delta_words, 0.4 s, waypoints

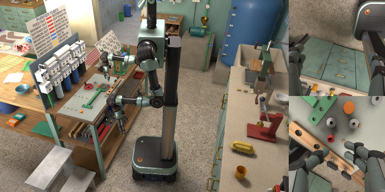R -357 1192 1776, 0 100 0, -44 0 90, 30, tips 0 -24 146, 12 23 147, -12 23 147. L -152 1216 1176, 35 92 -20, 13 16 98, 126, tips 0 75 145, 12 -74 147, -12 -74 147. Base. Camera 1293, -1 62 78, 100 1 0

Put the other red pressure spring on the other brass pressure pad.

R right 4 down 12 near 20 ccw 2t500501500i500499500m500499500 L right 0 tipaway 0 B500500500
